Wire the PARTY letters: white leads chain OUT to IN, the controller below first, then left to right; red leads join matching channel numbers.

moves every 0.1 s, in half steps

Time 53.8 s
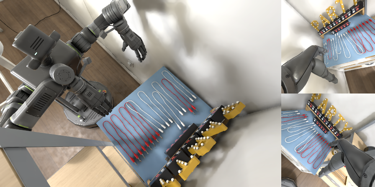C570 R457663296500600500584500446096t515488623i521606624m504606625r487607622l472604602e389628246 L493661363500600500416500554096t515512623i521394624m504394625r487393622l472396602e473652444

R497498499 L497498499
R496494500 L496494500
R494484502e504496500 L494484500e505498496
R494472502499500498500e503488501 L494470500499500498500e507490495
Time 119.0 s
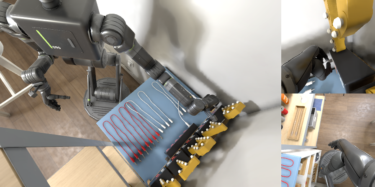C570 R389708306569572488432557454096t515488623i521606624m504606625r487607622l472604602e354697390 L623713306552585491433534434000t518463605i518443608m507455563r490457556l478458551e525680350

Lt502485491i504515490
Lt499500500i500501500
Lt500501500i500499500
Lt500502500i500498500
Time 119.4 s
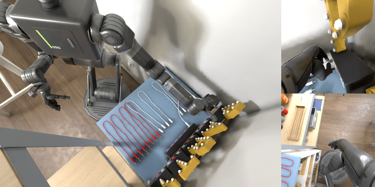C570 R389708307569572488432558454096t515488623i521606624m504606625r487607622l472604602e354697390 L622713306552585491433534434001t518465606i518442608m507455563r490457556l478458551e525680351

Lt500502499i500498499
Lt500502499i500498499
Lt499504500i499496500m500501504r500502503l500501503
Lm500501506r500503504
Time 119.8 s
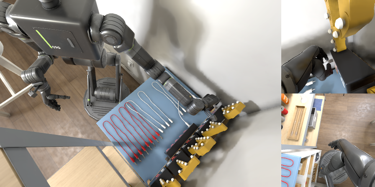C570 R389708307569572489432558454096t515488623i521606624m504606625r487607622l472604602e354697390 L622713306552585491433534434006t518468605i518438608m507456565r490458558l478459552e525680351

Lm500500506r500502506l501502506
Lm500500506l500501503
Lm500500505l500500503
Lm500501504r500500502l500500502
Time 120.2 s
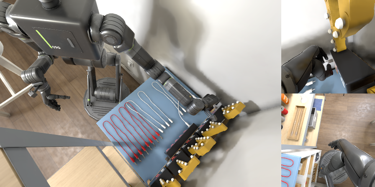C570 R389708306569572489432558454096t515488623i521606624m504606625r487607622l472604602e354697390 L622713306552585491433534434008t517469606i518437608m507456572r490460563l478460557e525680351

L496494501m499500502r500500502
L493486500m499500502r500500502
L481478501501500502500m500500501r500500502l501500501
L466472499499502503500r500500502
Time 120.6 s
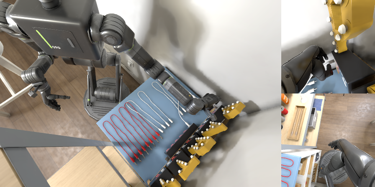C570 R389708306569572488432558454096t515488623i521606624m504606625r487607622l472604602e354697390 L621711306552585491433534435008t517469606i518436608m506456574r490460565l478460558e525681352

L444476499497502509500e482516527
L421486497496504515500l500501501e473522528
L408496496493504519500e465526526
L405510499493504522500
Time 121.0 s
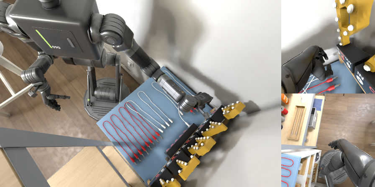C570 R389708307569572488432558454096t515488623i521606624m504606625r487607622l472604602e354697390 L607708306544589487428526435008t517469606i518436608m506457574r490460566l478461559e519685357

L420530506494506523500
L442558517494506523500
L466576528493506522500
L485580534492506520500e478510536
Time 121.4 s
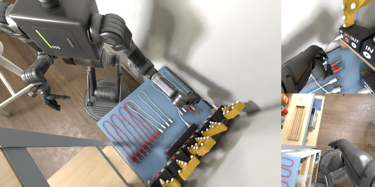C570 R389708306569572489432558454096t515488623i521606624m504606625r487607622l472604602e354697390 L593721310527594480422509438008t517469606i518436608m506457574r490460566l478461560e511690363

L502568535493504519500
L512550528496502515500
L513526516496502508500
L506508506
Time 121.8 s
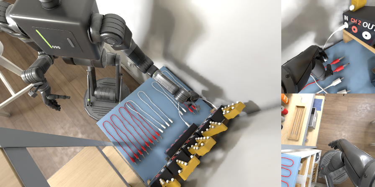C570 R389708306569572488432558454096t515488623i521606624m504606625r487607622l472604602e354697390 L595730315518596476421500439008t517469606i518436608m506457574r490460566l478461560e510690367

L498500501500500500500
hold
hold
L502510496t500502501i500499500
L506522494500502500500
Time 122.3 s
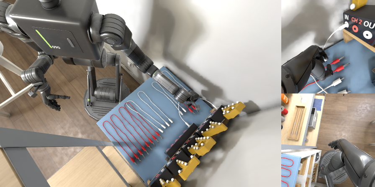C570 R389708306569572488432558454096t515488623i521606624m504606625r487607622l472604602e354697390 L595730315518596477421500439008t517469606i518436608m506457574r490460566l478461560e510690367

L506530494
L503530493
L503526493
L505516489
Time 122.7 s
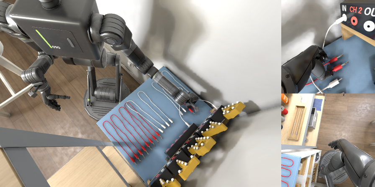C570 R389708306569572489432558454096t515488623i521606624m504606625r487607622l472604602e354697390 L596737314518596476420500440010t517471607i518436608m506457574r490460566l478461560e510690365

L510506486
L512502482
L512500482
L512500485
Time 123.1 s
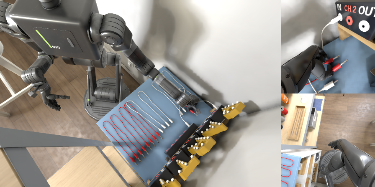C570 R389708307569572488432558454096t515488623i521606624m504606625r487607622l472604602e354697390 L599739311517596476420500440010t517471607i518436608m506457574r490460566l478461560e512689361

L504500492
L497502499t500500499
L494502502
hold
